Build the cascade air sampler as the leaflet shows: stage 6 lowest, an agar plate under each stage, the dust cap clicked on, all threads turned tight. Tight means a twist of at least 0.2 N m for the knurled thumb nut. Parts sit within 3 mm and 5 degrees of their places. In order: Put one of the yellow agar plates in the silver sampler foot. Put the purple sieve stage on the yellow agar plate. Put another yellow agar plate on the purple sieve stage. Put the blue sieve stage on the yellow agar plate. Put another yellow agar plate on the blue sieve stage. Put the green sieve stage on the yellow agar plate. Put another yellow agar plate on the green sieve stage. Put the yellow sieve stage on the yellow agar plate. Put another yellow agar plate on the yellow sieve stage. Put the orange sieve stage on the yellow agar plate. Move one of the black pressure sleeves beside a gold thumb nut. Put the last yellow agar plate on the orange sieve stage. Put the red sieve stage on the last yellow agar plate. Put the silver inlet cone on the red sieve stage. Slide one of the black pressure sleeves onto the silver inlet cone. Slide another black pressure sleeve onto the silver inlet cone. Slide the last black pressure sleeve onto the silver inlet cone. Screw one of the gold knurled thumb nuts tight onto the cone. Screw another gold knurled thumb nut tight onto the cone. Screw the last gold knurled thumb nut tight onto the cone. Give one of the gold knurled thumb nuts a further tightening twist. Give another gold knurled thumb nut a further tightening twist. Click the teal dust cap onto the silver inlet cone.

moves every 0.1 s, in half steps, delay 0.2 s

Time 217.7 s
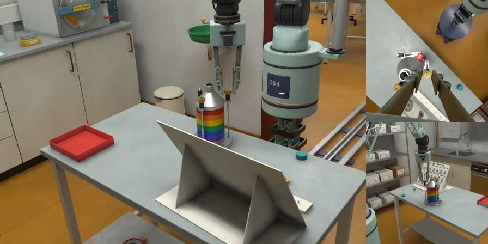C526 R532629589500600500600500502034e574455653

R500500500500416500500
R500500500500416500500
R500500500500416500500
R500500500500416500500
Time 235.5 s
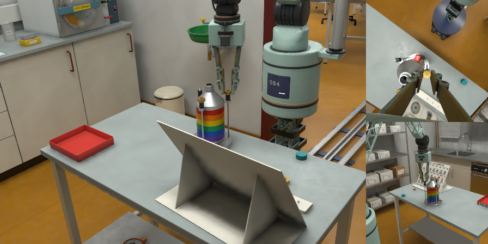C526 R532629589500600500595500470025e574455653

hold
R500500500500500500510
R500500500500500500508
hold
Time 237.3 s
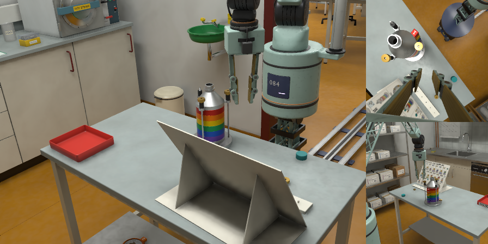C526 R544631564500600502599500511038e580463638

R554566400495438498500
R555568398495436498500
R553570396495436498503
R553570398495438498500
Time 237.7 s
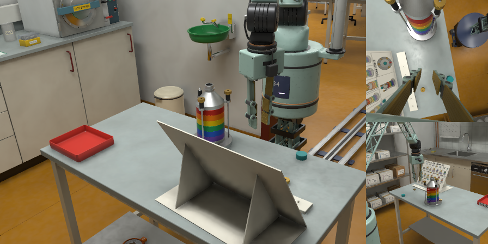C526 R555645544500600502585499552041e584476620

R551570404496440500500
R543568422494450500500
R532564443493464498500
R516550468493480498500
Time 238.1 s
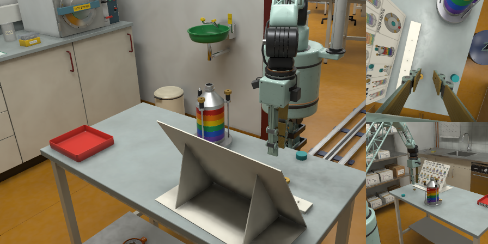C526 R566659523500600503554497584044e588493603

R507536485
R500518496
hold
hold
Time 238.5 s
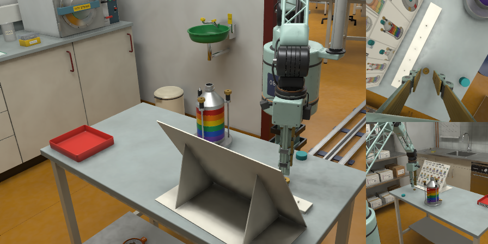C526 R570669515500600502539498592044e590502596

hold
R501514497
R502528495
R502538495
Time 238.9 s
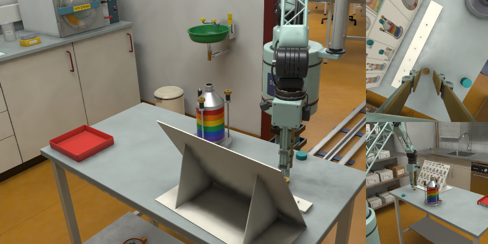C526 R570670515500600500539500592044e590502596

R500536496
R499528498
R500522500498500501472
R501512502
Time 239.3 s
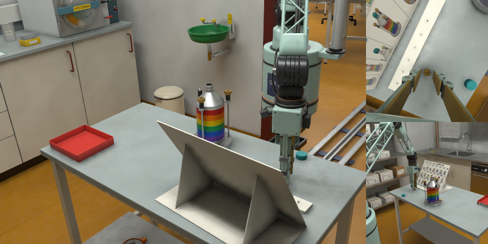C526 R570676514500600500539500592044e590507593

hold
hold
hold
hold
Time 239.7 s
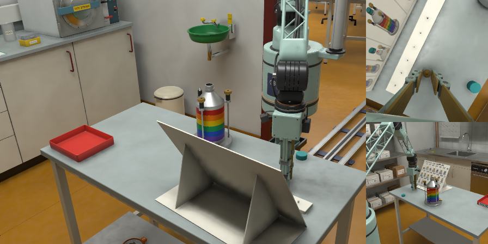C526 R570680514500600500539500592026e589508592

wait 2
R499482498
R498464501
R495440508
R487430518502494499500
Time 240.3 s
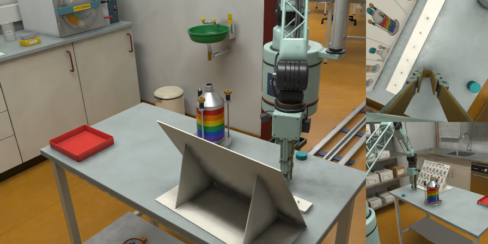C526 R570679514500600500539501592025e590508593

R480432527502466499500
R473444536502438499500
R468454544502424499500
R462452551503422501500
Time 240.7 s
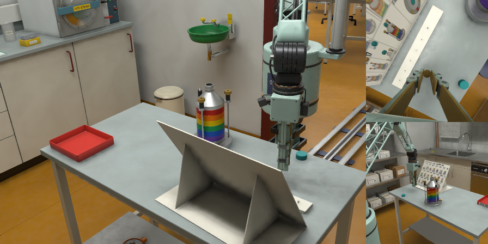C526 R568665517500600499531501595025e589498599

R459454554504422500500
R459456556504422500500
R459454556504424500500
R460454554503424501500
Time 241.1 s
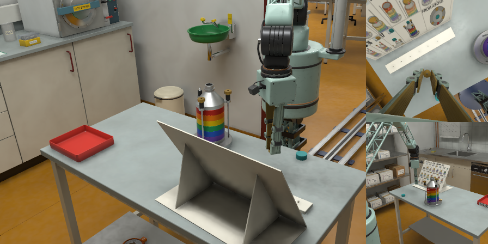C526 R561656527500600498476502597025e586488608

R460454554503424501500
R459456554503422501500
R459454556504422500500
R459452554504422500500
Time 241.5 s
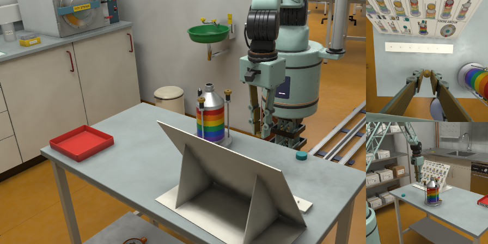C526 R553647538500600498428501570025e582479618

R460454554503424501500
R459454554503424501500
R459456556503424501500
R459454554503422501500
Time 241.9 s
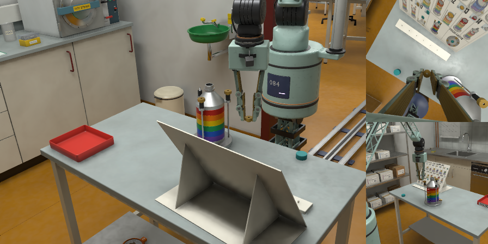C526 R544637550500600499402500521025e579470628

R461454555503422501500
R461454555503422501500
R460454554504424500500
R459456554504422500500
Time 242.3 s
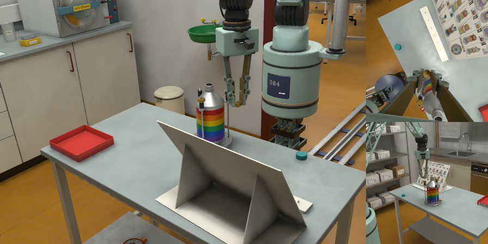C526 R536628561500600498406500466025e576463639

R460460552503422501500
R462466553503424501500
R460468554503424501500
R457472557503424501500
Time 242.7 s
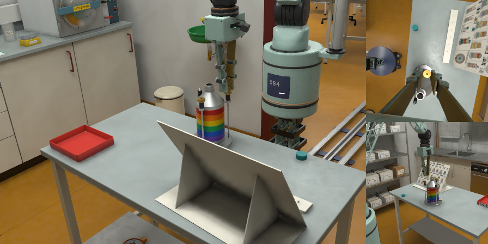C526 R528619572501600499438500421025e574457649

R454476560503426501500
R453484563503426501500
R454488565503426501500
R455500562503426501500
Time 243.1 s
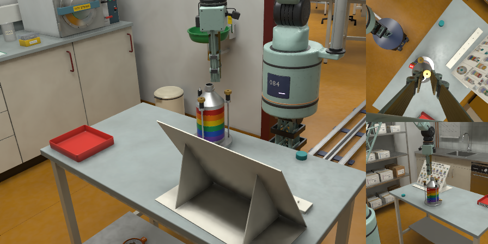C526 R519613584500600499488499401025e572453658

R459508556503424501500
R465524548501434502500
R470540539501456502500
R480548527501476502500
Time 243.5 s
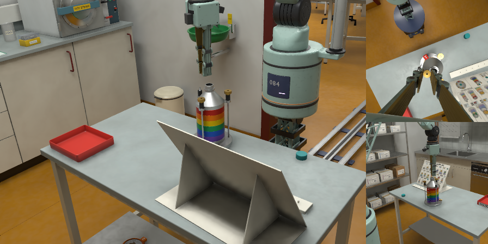C526 R510612597501600499541499409025e568451665

R489544515
R498528505
R500512500501500502500
hold
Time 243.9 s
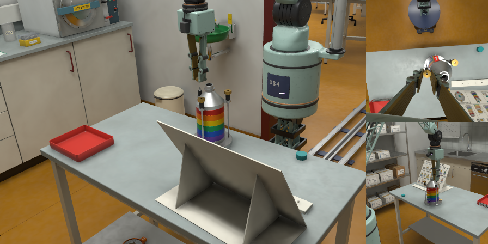C526 R506620602501600499560499420025e563454664

hold
hold
R500506500
R500510500
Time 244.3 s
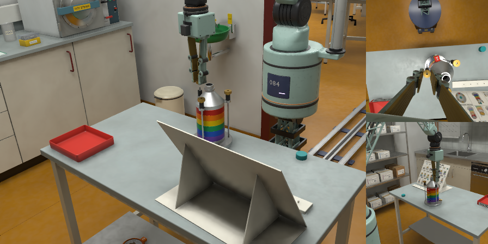C526 R506623603500600500560500420025e563454664

R500514500
R501514502
R500516500
R500516500
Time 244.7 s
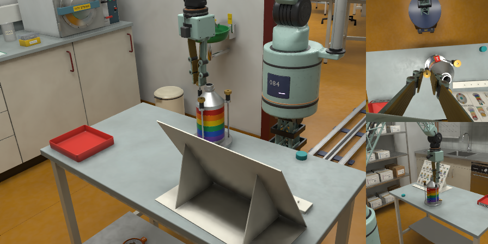C526 R506625603500600500560500420025e562455663

R500514500
R500510500
R500506500
hold
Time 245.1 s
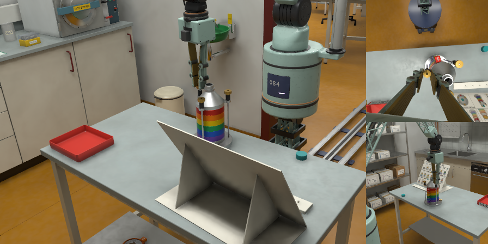C526 R506628603500600500560500420025e561456661

hold
R500502500500534500500
R500502500500568500500
R500502500500584500500
R500502500500584500500
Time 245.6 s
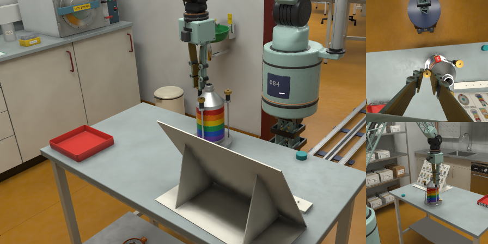C526 R506628603500600500553500415025e560457661

R500502500500584500500
R500502500500584500500
R500502500500586500500
R500502500500586500500
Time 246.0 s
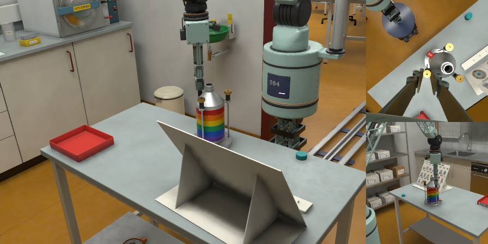C526 R506628603500600500496500400025e560457661

R500502500500586500500
R500502500500584500500
R500502500500584500500
R499502498500586500500
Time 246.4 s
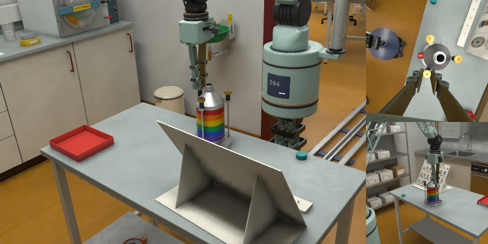C526 R506628603500600500446500416025e560457661

R499502498500586500500
R499502498500586500500
R499502498498586501500
R499502498500586500500
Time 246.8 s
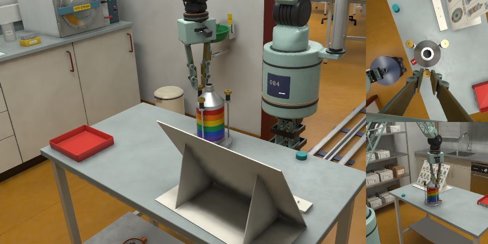C526 R506628603500600500405500468025e560457661

R499502498500584500500
R499502498500584500500
R499502498498584501500
R499502498498584501500
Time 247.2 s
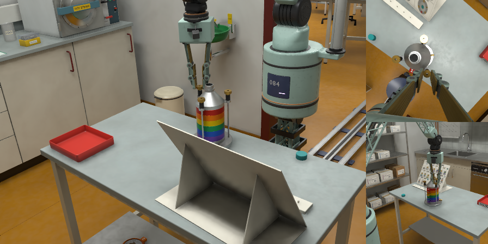C526 R506628603500600501404500528025e560457661

R499502498500586500500
R499502498500586500500
R499502498500584500500
R499502498500584500500
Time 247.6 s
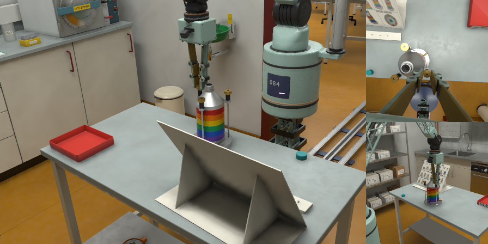C526 R506628603500600500437500578025e560457661

R497502499500584500500
R497502499500584500500
R497502499500584500500
R499502498500586500500
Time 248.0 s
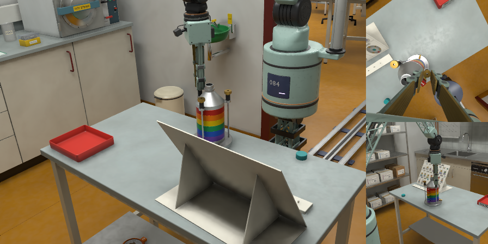C526 R506628603500600500493500600025e560457661

R497502499501586502500
R497502499500584500500
R497502499500584500500
R497502499500584500500
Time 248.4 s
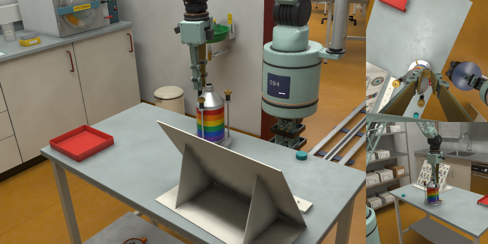C526 R506628603500600500551500586025e561457661

R497502499501584502500
R497502499500584500500
R497502499498584501500
R497502499498584501500
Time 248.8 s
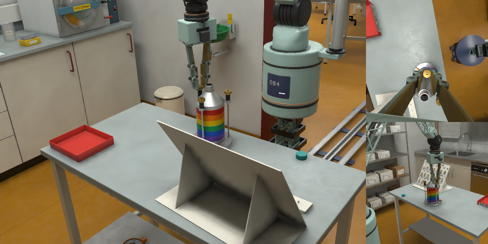C526 R506628603500600501591500542025e561457661

R497502499500584500500
R498502501500584500500
R498502501500582500500
R498502501500558500500
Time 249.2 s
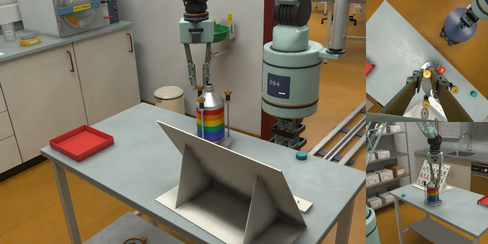C526 R506628603500600500599500483025e560457661

R500502500500526500500
hold
hold
R500502500500498500510
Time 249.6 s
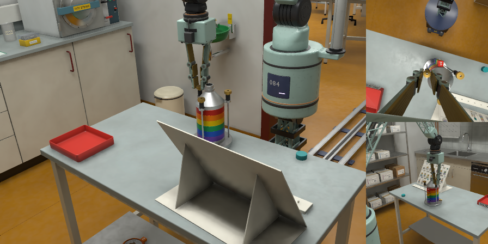C526 R506628603500600500583500445025e560457661

R500502500500498500508
hold
hold
R500500500500498500500
R500500500500472500500
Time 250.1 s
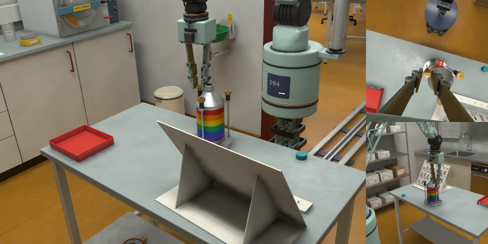C526 R506629603500600500583500445034e560457661

R500500500500440500500
R500500500500420500500
R500500500500416500500
R500500500500416500500
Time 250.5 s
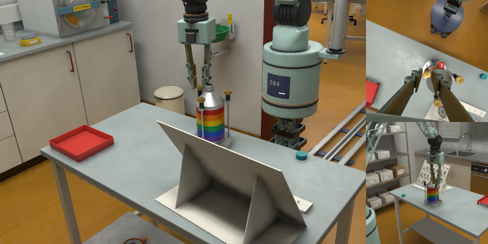C526 R506629603500600500593500463034e560457661

R500500500500416500500
R500500500500416500500
R500500500500416500500
R500500500500416500500
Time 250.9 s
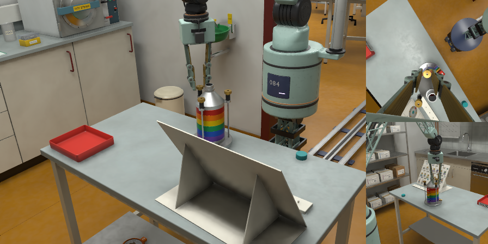C526 R506629603500600500598500522034e560457661

R500500500500416500500
R500500500500416500500
R500500500500416500500
R500500500500416500500
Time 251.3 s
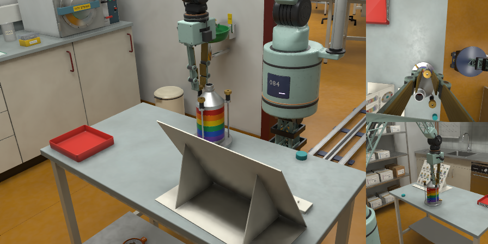C526 R506629603500600500573500568034e560457661

R500500500500416500500
R500500500500416500500
R500500500500418500500
R498500501500418500500
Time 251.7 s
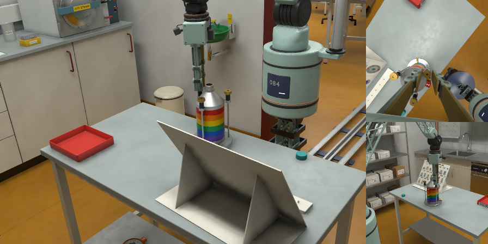C526 R506629603500600500513500599034e560457661

R498500501500416500500
R500500500500416500500
R502500499500416500500
R500500500500416500500
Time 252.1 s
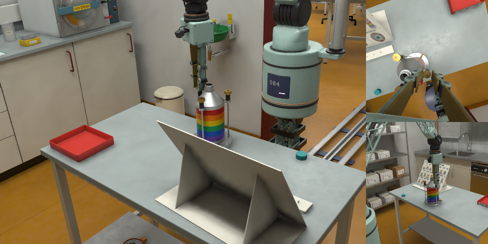C526 R506629603500600500455500589034e560457661

R500500500500416500500
R500500500500416500500
R500500500500416500500
R500500500500416500500
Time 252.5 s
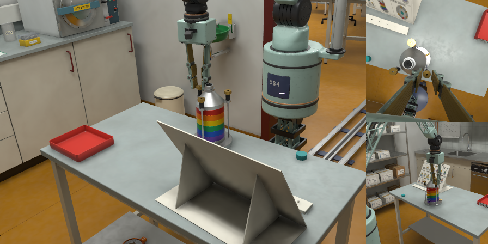C526 R506629603500600500412500547034e560457661

R500500500500416500500
R500500500500416500500
R500500500500416500500
R500500500500418500500
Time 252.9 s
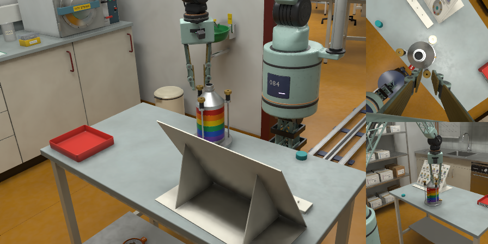C526 R506629603500600500401500489034e560457661

R500500500500418500500
R500500500500416500500
R500500500500416500500
R500500500500416500500
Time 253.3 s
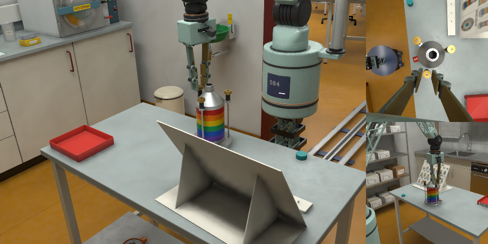C526 R506629603500600500424500435034e560457661

R500500500500416500500
R500500500500416500500
R500500500500416500500
R500500500500416500500
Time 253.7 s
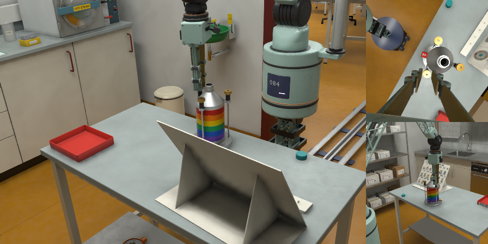C526 R506629603500600500468500405034e560457661

R500500500500416500500
R500500500500416500482
R500500500500438500500
R500500500500470500500
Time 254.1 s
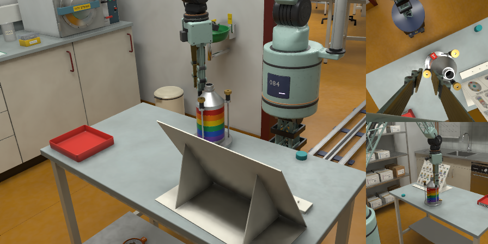C526 R506629603500600500535500406034e560457661

hold
hold
hold
hold
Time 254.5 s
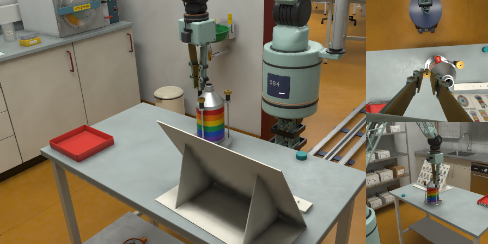C526 R506629603500600500560500420024e560457661

hold
R500500500500534500500
R500500500500568500500
R500500500500584500500
R500500500500584500500
